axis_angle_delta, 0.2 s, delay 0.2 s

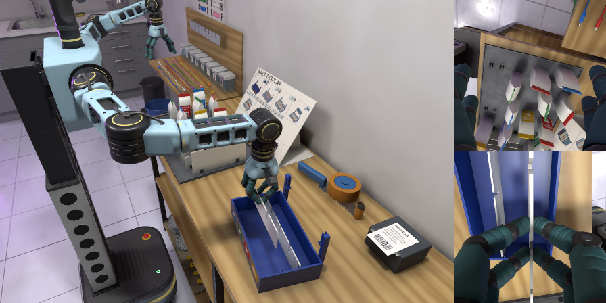R 409 -575 183, -1 -2 -100, -98 21 1, 0, tips 19 -5 130, 19 7 131, -19 7 130, -19 -5 130. L 420 378 312, 0 0 -100, 97 24 0, 112, tips 19 66 131, 19 -66 131, -19 -66 131, -19 66 131. Base. Camera 61 -1099 768, 35 74 -57, 90 -44 -1

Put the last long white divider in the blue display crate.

right position: 0.2 -3.1 -3.5; rotation: -0.88 -0.17 -0.44 1.2; gripper: 0.0; thumb: 0.0 2.2 -1.4; index: 0.0 -3.6 -2.7; middle: 0.0 -3.4 -2.6; ring: 0.0 3.3 -2.5
left position: 0.0 0.0 0.0; index: 0.0 0.0 0.0
base: 0.0 0.0 0.0
